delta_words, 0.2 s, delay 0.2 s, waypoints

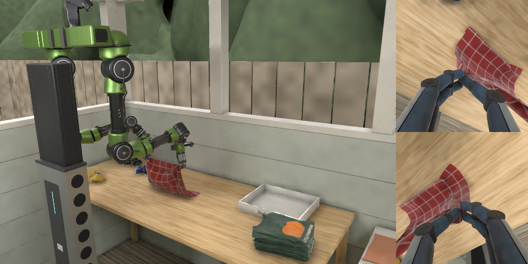R -110 640 1761, 7 99 9, 35 6 -93, 0, tips 0 -10 146, 12 6 147, -12 6 147. L -330 641 1928, 7 99 10, 99 -5 -16, 0, tips 0 6 146, 12 -5 147, -12 -5 147. Base. Camera 1659, -1 25 97, 100 2 0

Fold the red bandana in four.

R left 23 down 33 near 29 tipaway 2 tipright 2 open 1t500510496i500493497m500492496 L left 23 down 33 near 30 tipaway 2 tipright 2t500488494i500509496m500507497 B500500500
